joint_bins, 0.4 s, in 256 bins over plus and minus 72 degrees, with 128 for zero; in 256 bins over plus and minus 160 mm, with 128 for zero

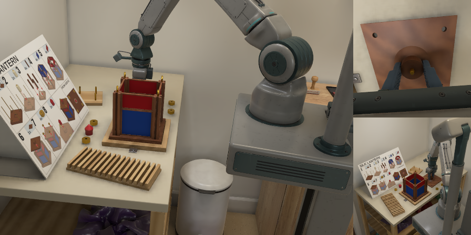R joints 31 51 3 96 -5 32 -35, 532 -262 30, 0 0 -100, 17 -99 0, 39. Torso joints 549. Base. Camera 171 1045 619, 14 -89 -44, -98 -20 8

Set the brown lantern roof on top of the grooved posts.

126 112 129 135 129 137 130 0 128 128 128 128
